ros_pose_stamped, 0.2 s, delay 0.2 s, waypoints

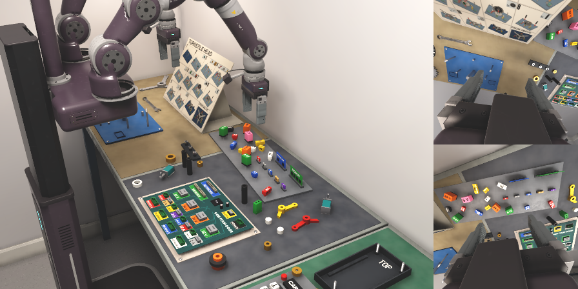R 491 -260 195, 0 1 -100, -16 -99 -1, 94. L 387 147 289, 0 0 -100, 0 -100 0, 94. Base. Camera -301 -1407 846, 43 76 -48, 86 -51 -3
right_pose: {position: {x: 0.4914, y: -0.2602, z: 0.1954}, orientation: {x: -0.997, y: 0.082, z: -0.001, w: 0.003}}
right_gripper: {position: 0.0940}
left_pose: {position: {x: 0.3872, y: 0.1470, z: 0.2889}, orientation: {x: -1.000, y: 0.000, z: 0.001, w: 0.000}}
left_gripper: {position: 0.0940}
base: {forward: 0.0000, left: 0.0000, turn_left: 0.000}

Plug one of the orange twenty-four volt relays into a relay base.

right_pose: {position: {x: 0.4898, y: -0.2376, z: 0.1555}, orientation: {x: -0.996, y: -0.088, z: 0.001, w: 0.004}}
right_gripper: {position: 0.0455}
left_pose: {position: {x: 0.3868, y: 0.1470, z: 0.2891}, orientation: {x: -1.000, y: 0.000, z: 0.000, w: 0.000}}
base: {forward: 0.0000, left: 0.0001, turn_left: 0.000}
